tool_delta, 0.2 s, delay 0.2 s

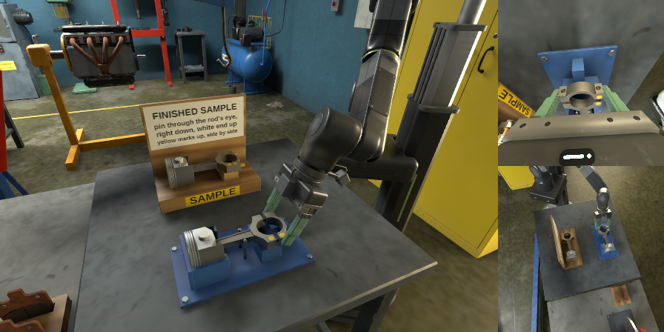R 65 402 422, -41 90 -16, 37 0 -93, 80. Base. Camera 465, 0 52 85, 100 -1 0

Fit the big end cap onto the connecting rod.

R492500504500500500487 B500500500
